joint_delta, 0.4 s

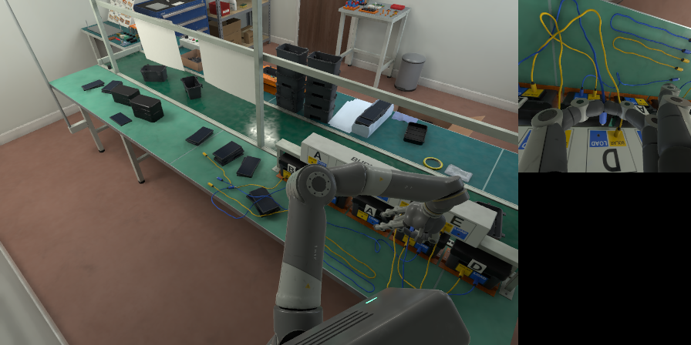R joints 50 54 -75 96 -87 -89 59, 21 -604 959, 15 -16 -98, 98 15 13, 0, tips 0 -13 158, 30 103 173, 0 8 160, -30 99 175. Torso joints 704. Base. Camera -42 220 1868, 49 -55 -68, -76 -65 -3

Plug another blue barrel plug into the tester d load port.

R551538549412511499564500t500510494i500505497m500484490r500500500 B500500500
